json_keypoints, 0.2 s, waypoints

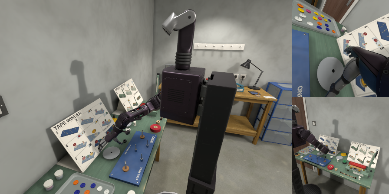R 419 85 55, 1 1 -100, 57 82 1, 81, tips 13 -30 91, 17 107 91, 3 108 92, -12 103 92, -25 96 79. Base. Camera -87 598 686, 43 -82 -38, -89 -46 1
{"arm": {"points": [418.5, 83.4, 175.2, 390.8, 43.5, 54.5, 447.7, 126.4, 55.9], "thumb": [13.0, -30.1, 91.0], "index": [17.0, 107.3, 91.3], "middle": [2.9, 108.5, 91.9], "ring": [-12.0, 102.9, 92.2], "little": [-25.0, 96.1, 78.8]}, "base": [0.0, 0.0, 0.000]}

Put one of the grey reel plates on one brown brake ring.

{"arm": {"points": [418.9, 84.0, 161.4, 391.3, 44.2, 40.7, 448.2, 127.1, 42.2], "thumb": [13.0, -27.7, 91.5], "index": [17.4, 107.2, 92.2], "middle": [3.0, 108.4, 92.6], "ring": [-10.7, 106.2, 91.6], "little": [-25.1, 101.6, 73.7]}, "base": [0.0, 0.7, 0.000]}
